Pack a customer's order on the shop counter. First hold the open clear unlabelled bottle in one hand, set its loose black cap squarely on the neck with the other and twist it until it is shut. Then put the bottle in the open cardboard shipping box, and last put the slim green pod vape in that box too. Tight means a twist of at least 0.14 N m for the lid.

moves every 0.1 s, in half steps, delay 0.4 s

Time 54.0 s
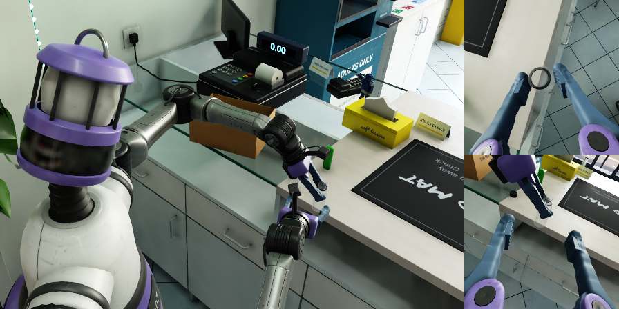C536 R554694467538531587591500460071e508707347 L567703490560579485475500403033e467666541

R512514519
hold
hold
hold
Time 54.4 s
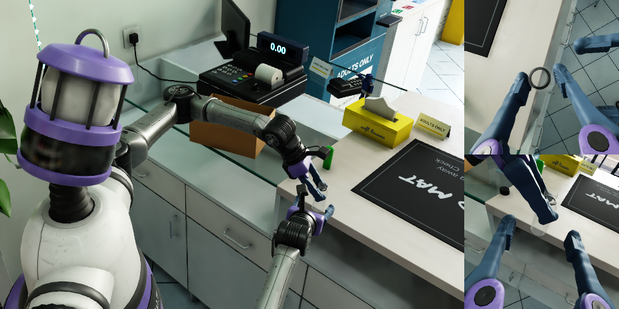C536 R561705479539531587591500459071e506705360 L567703490560579485475500403033e467666541

R511508524500500500489
R522516545500500500483
R520516546
R517512535
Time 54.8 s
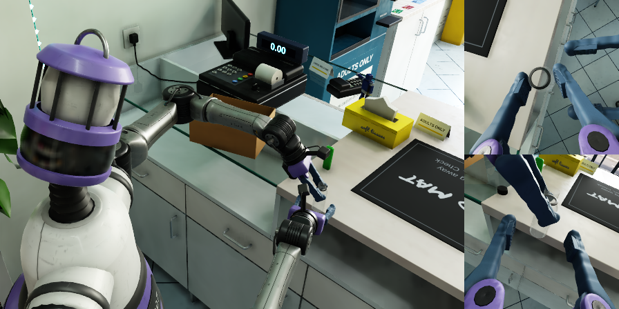C536 R562706481540531586591500458071e505704363 L567703489560579485475500403033e466666541

R510508518
hold
hold
R500500500500500500474
